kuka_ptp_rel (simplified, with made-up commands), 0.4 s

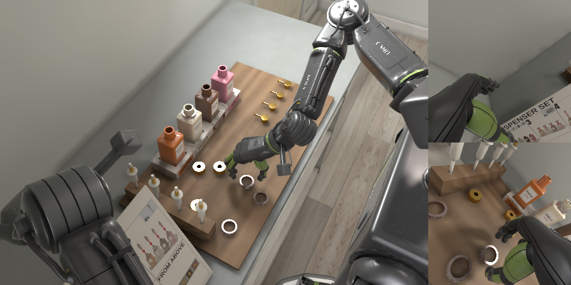R joints 99 39 -122 134 36 -64 95, 385 -92 50, -1 0 -100, 95 31 -1, 55, tips 15 12 125, 24 81 126, 6 82 125, -10 40 66, -22 39 60. L joints -12 126 35 94 112 -70 25, 467 355 411, 0 0 -100, -100 0 0, 96, tips 15 12 123, 21 -106 124, 4 -106 125, -13 -107 122, -28 -104 102. Torso joints 440. Base. Camera 158 455 920, 32 -54 -78, -86 -51 -1

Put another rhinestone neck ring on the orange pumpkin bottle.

R: PTP_REL {A1 -3.91, A2 -0.25, A3 -0.72, A4 -1.21, A5 -4.63, A6 0.13, A7 1.34}
R: GRIP(48.2)
R: SET_thumb({thumb_x -0.1, thumb_y 5.2, thumb_z -0.5})
R: SET_index({index_x 0.0, index_y -2.7, index_z 0.0})
R: SET_middle({middle_x 0.0, middle_y -2.3, middle_z -0.5})
